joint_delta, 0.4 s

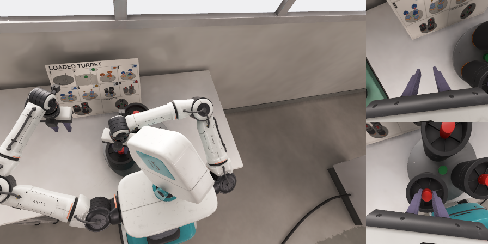R joints 123 -8 -93 89 -57 84 -62, 299 124 187, 0 0 -100, -41 -91 0, 32. L joints 123 61 -104 97 108 -103 24, 439 346 203, 0 0 -100, -21 -98 0, 41. Torso joints 329. Base. Camera -26 146 1196, 35 -30 -89, -28 -94 20

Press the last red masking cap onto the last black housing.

R496501497505496496502518 L500500500501500501500500 B500500500
